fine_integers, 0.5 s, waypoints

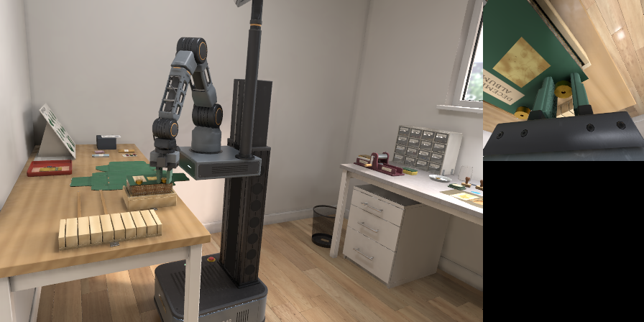R 319 244 102, 0 0 -100, -87 49 0, 23. Base. Camera 612 1355 460, -47 -85 -23, -88 47 8
31856,24435,10224,-15773,27137,6,2336,0,0,0

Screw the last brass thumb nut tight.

31809,24441,10304,-15749,27142,2,3933,12,0,-7
